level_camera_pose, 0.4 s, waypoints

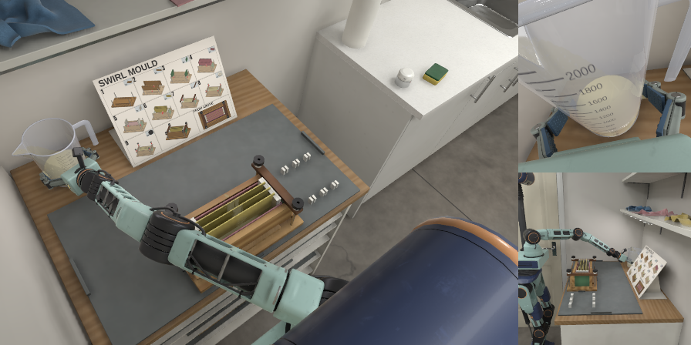R -544 1012 716, -68 44 59, 66 1 75, 128. Base. Camera 1052, 6 82 57, 100 -8 0
R364753429432544559566501575128 B500500500

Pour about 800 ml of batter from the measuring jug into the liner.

R366744427432544559566501575119
